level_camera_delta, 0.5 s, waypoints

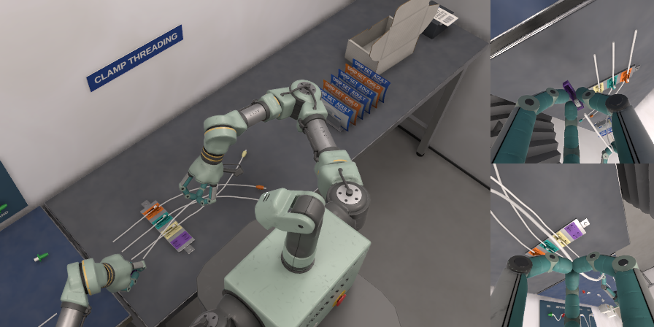R -117 1216 767, -29 91 -28, -30 -37 -88, 2, tips 0 -8 132, 8 4 133, -8 4 133. L -278 1291 587, 30 83 47, -77 -8 63, 10, tips 0 14 147, 9 -8 145, -10 -8 146. Base. Camera 1368, 1 81 59, 100 -2 0

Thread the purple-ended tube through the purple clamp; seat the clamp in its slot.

R500500500500500500499t500501499i499500500m502499499 L507492505501500500490t500495498i499503499m500504499 B500500500
